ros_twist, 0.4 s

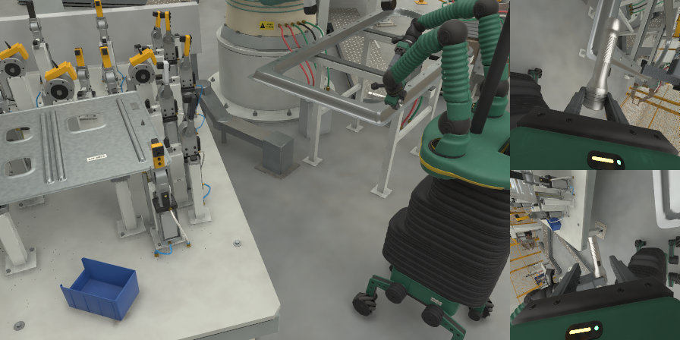R 476 -116 585, 0 70 -71, 0 -71 -70, 65. L 387 -41 510, 13 -69 -71, 7 -71 70, 41. Base. Camera -350 1689 1442, 55 -59 -59, -73 -68 0

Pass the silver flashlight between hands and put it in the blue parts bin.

right_twist: {linear: {x: 0.000, y: 0.001, z: 0.000}, angular: {x: 0.00, y: 0.00, z: 0.00}}
right_gripper: {position: 0.065}
left_twist: {linear: {x: 0.000, y: 0.001, z: 0.000}, angular: {x: 0.00, y: 0.00, z: 0.00}}
left_gripper: {position: 0.032}
cmd_vel: {linear: {x: -0.058, y: 0.328}, angular: {z: -0.015}}
